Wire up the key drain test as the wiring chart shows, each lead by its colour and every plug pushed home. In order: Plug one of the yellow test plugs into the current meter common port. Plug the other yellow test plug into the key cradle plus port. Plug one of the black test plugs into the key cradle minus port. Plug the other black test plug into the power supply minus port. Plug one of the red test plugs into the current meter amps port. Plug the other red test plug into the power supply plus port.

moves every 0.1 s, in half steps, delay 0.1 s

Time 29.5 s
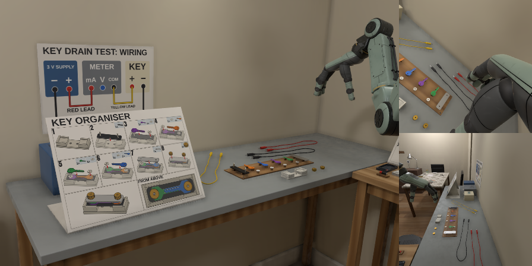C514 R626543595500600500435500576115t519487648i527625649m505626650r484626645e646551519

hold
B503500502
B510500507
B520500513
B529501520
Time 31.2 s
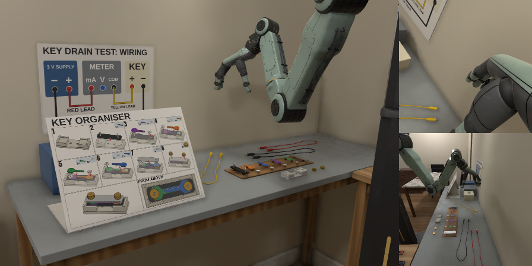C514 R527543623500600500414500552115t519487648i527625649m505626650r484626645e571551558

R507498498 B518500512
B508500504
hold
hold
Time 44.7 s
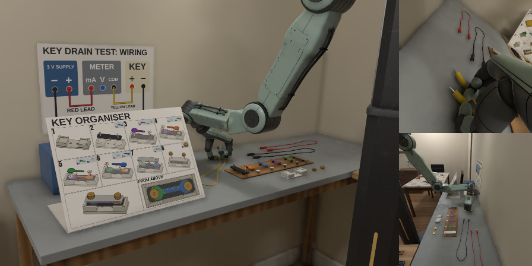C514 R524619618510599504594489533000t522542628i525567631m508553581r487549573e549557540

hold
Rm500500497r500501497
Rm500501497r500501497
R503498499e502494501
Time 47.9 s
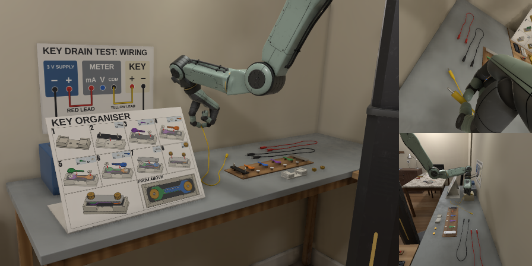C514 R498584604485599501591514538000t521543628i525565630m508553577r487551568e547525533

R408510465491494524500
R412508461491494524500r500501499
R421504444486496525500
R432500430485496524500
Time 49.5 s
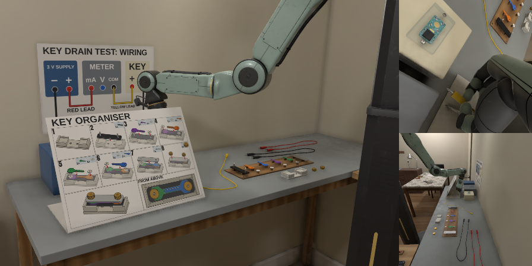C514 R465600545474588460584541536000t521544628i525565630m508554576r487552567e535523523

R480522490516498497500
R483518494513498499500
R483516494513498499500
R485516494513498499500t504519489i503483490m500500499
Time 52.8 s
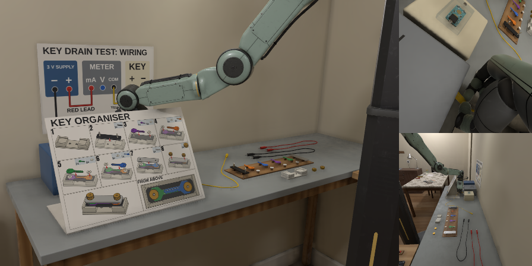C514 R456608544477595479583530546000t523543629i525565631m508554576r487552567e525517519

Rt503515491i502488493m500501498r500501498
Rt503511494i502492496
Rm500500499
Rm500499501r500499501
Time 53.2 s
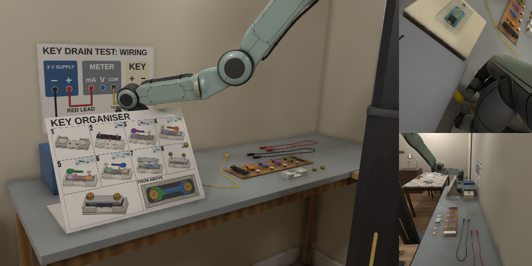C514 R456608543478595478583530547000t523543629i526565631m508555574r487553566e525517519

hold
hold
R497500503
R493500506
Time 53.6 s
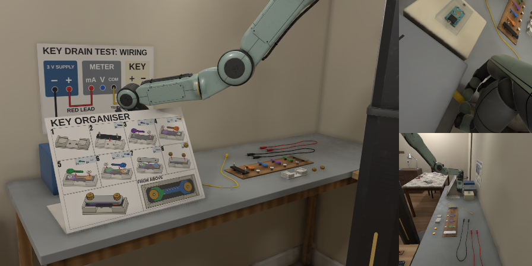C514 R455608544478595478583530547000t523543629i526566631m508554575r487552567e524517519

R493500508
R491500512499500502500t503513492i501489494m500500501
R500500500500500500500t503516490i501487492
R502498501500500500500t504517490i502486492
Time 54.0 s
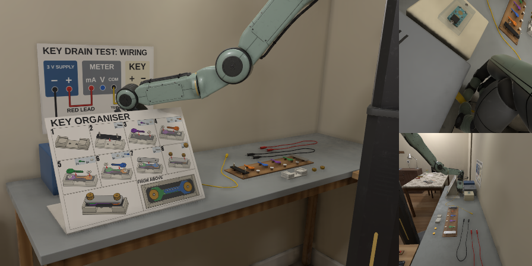C514 R455608543478595478583530547000t524543629i527566631m508554576r487552567e524517519

Ri501485491
Ri497485490
R497498503i501486492
hold
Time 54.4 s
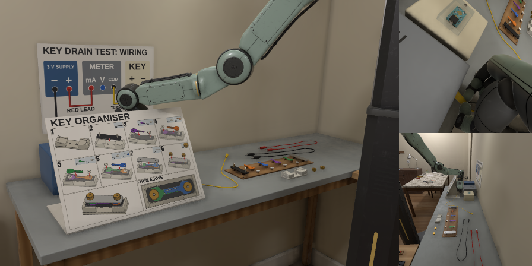C514 R455608544478595478583531547000t523543629i525565631m508554576r487552567e524517519

Rt504519488i503485491
R500496500t504522487i503482489
R503496499t505524485i504481488
R503504497t505521487i504483490m500500499
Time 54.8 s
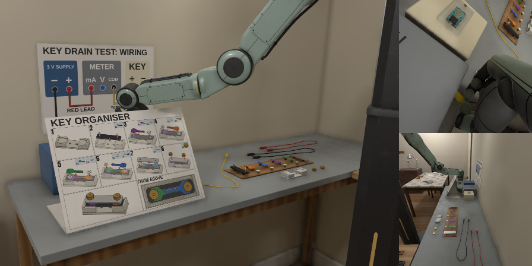C514 R456608544477595478583531547000t523544629i525565631m508554576r487552567e525517519

R505512498500502500500t504517490i503487493m500501498r500501499
Rt503512492i502491495
R502502501t503511493i502492496
Rt503513492i502490495m500499501
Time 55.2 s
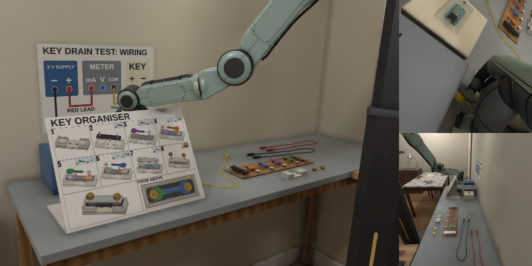C514 R456609543477595478583531546000t523543629i525565631m508555574r487553566e525517519

Rt502512493i501492496r500499501
hold
R499502502
R496504505500498500500
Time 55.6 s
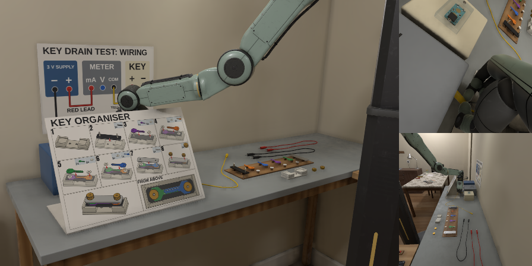C514 R456609544477595478583531546000t523543629i525565631m508554575r487552567e525517519

R493504508
R493502508
R492498510i502491496
R491500514t503515491i502488494
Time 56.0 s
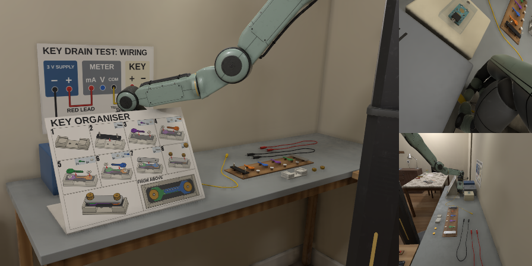C514 R455610544478595478583530547000t522543629i525566631m508554575r487552567e523516520

R499500502t504517490i503486492
R500498500t504519489i503485491
hold
hold
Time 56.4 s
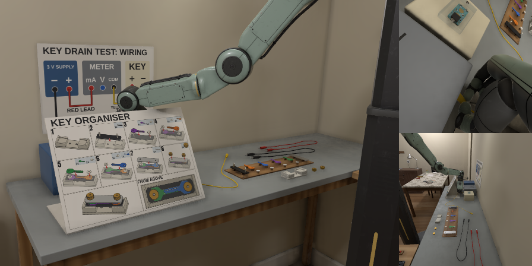C514 R456610544478595478583530546000t523543629i525566631m508554575r487552567e523516520

Rt503518489
hold
R499496504t503520487i503482489
R499496502t503522485i503481487
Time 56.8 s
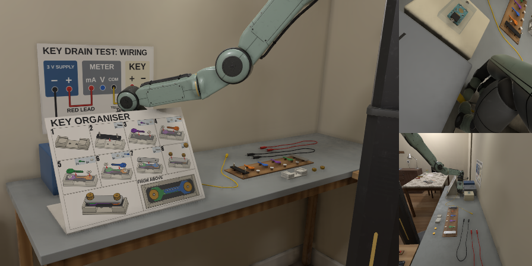C514 R456610544478595478583531546000t523543629i525566631m508554575r487552567e524516520

R501498498t504523485i504480487
R501500496
R503502497t504521486i504482489
Rt503517489i503486492m500501499r500501499
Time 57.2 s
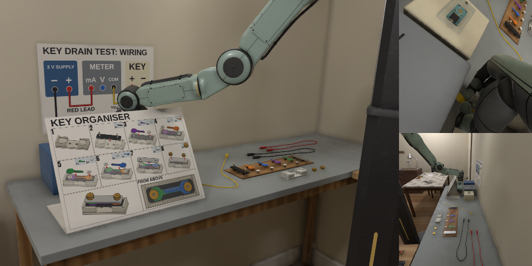C514 R456610544477595478583531547000t523544629i525565631m508554575r487552567e524517519

Rt502513492i502490495m500501498r500501498
Rt502511493i502492496m500501499r500501499
Rm500500501
R500500500r500500501
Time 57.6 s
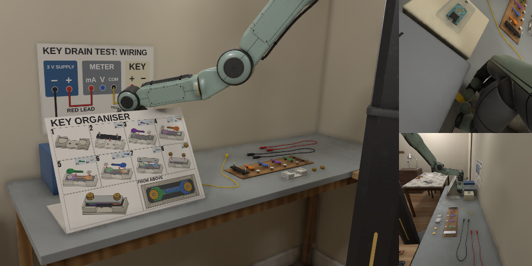C514 R456610544477595478583531547000t524543629i526566631m508555574r487553566e525517519

R497502503
R496504505500502500500
R495502507
R492500510t502513492i501490495r500499501
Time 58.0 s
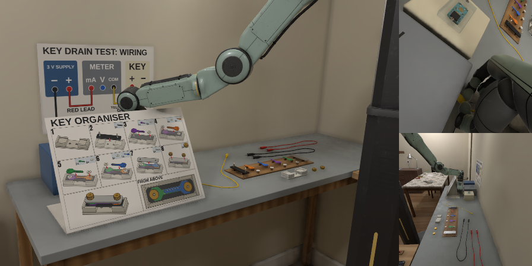C514 R456611544477595478583531546000t523543629i526566631m508555575r487553567e523516520

R491500514t502515491i501488494
R499500502500500500500t503519488i502484491m500499501
R500498500t505521487i504483490
hold
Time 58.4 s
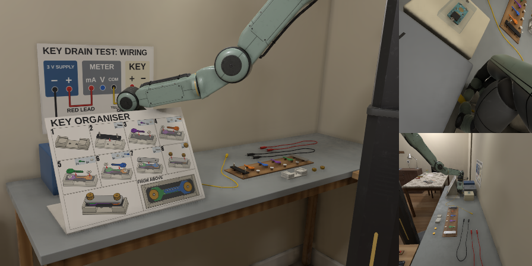C514 R456611544478595478584530546000t523543629i525565631m508554576r487552567e523516520

Rt504521487
hold
hold
R502496501t504521486i504482489
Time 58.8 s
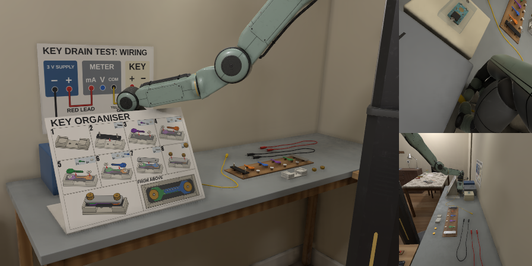C514 R456610544478595478584530546000t523543629i525565631m508554576r487552567e523516520

R503494497t504523484i504480487
R502484494501498503500t504522486i504482489m500500499
R498474493t503518489i503486492m500501498r500501499
R500482494t502514491i502489494r500501498
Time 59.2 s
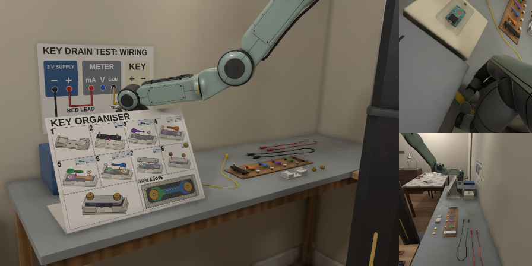C514 R456607543477595478583531547000t523543629i525565631m508554575r487552567e526518519

Rt502515491r500501499
Rt502512493i502492496
R499500502m500500501r500500501
Rr500499501
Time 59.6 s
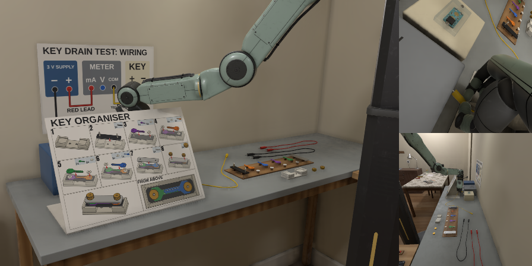C514 R456606543477595478583531547000t523543629i526566631m508555574r487553566e526518518

R499500504
R495502507499500497500
R492502510
R492502510
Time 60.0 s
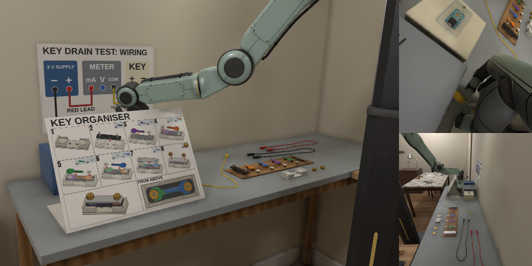C514 R455607544478595477583530546000t523543629i526566631m508555575r487552567e524517519

R500500500500500500500t503515491i501489494m500499501
R500498500t503518489i502486492
hold
hold
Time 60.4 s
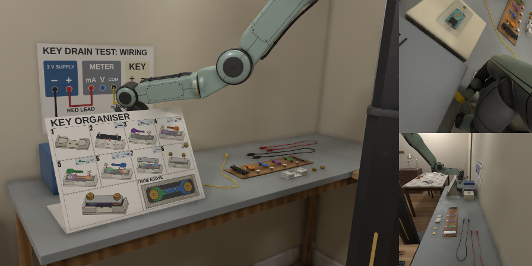C514 R455607544478595477583530546000t523543629i525566631m508554576r487552567e524517519

Rt503517489
hold
Ri503487493
R502498501t502513492i502491496m500501499r500500499
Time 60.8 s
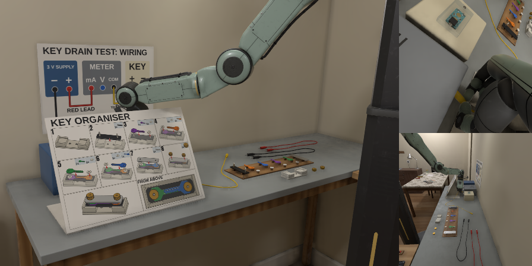C514 R455607544478595477583530546000t523543629i525566631m508554576r487552567e524517519

R503498497t502515491i502489494
R504504495502502501500t503517489i503486493
R500512494501502503500t502513492i502490495
R500512496t502512493i502492496
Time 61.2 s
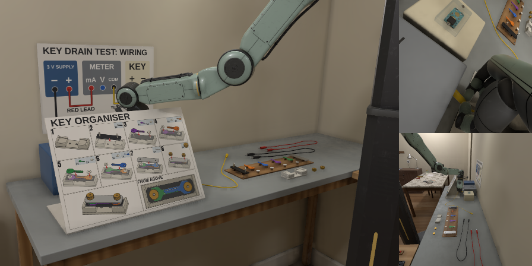C514 R456608543477595478583531546000t523543629i525565631m508555575r487552566e525517519

Rr500500501
Rt502514491i502490495
Rt503516490i502487493m500499501
Rt503517489i502486492
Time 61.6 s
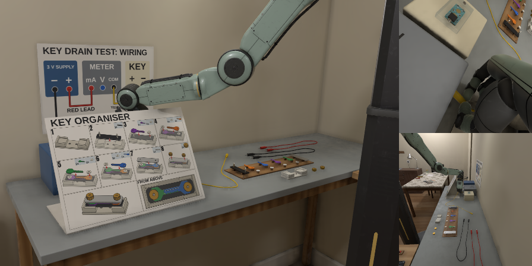C514 R455608543477595478583531546000t523543629i525565631m508554575r487552567e525517519

R498500499
R497502503501498498500
R493502508
R492500510
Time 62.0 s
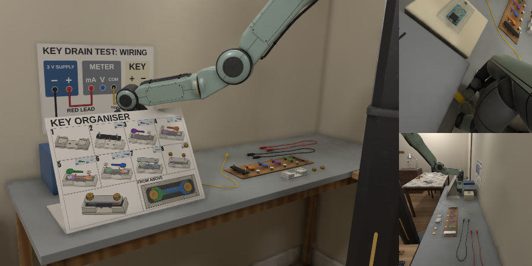C514 R455609544478595478583530547000t523543629i525565631m508554576r487552567e523516519

R492500510t502513492i502491496m500501499r500500499
R500500500500500500500t502515490i502489494
R500498500t503516490i503487494
Rr500500501
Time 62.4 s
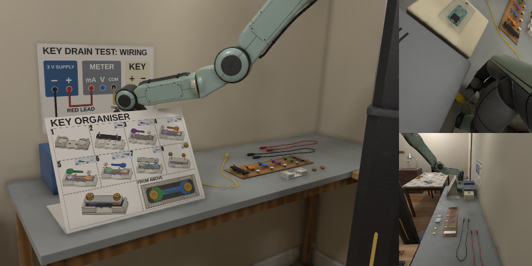C514 R455609543478595478583530547000t523543629i527566631m508555575r487552566e523516519

Ri501487493m500499501
R492494505501500503500t501517489i494487491
hold
Rt506517489i494489493
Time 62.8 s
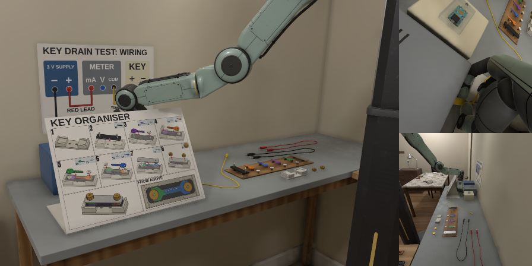C514 R455608544478595478583530546000t519544628i531564630m508554576r487552567e523516519

R503498497
R505498493
R508498497t508518489i499486492
R512498502499500502500
